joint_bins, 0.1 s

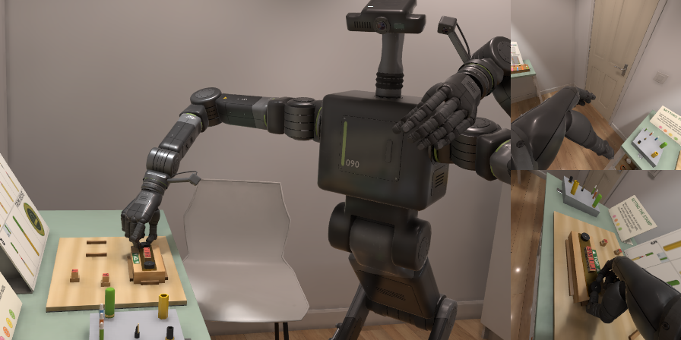R joints 87 93 -108 113 72 -30 12, 389 -429 822, 0 0 -100, 97 25 0, 10, tips 17 29 106, 18 64 108, 6 44 71, -10 40 63, -21 40 57. L joints 75 58 -27 125 64 -91 95, 468 225 1211, 43 -60 -68, -86 -50 -10, 96, tips 15 12 123, 21 -106 124, 4 -106 125, -13 -107 122, -28 -104 102. Torso joints 268. Camera 1345 562 1320, -80 -56 -21, -59 81 7

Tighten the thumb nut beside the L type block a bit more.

127 128 127 134 98 121 172 0 128 129 128 128 128 128 128 128 127 128 128 128 128 128 127 128 128 128 128 128 128 128 255 128 128 128 128 128 128 128 128 128 128 128 128 128 128 128 128
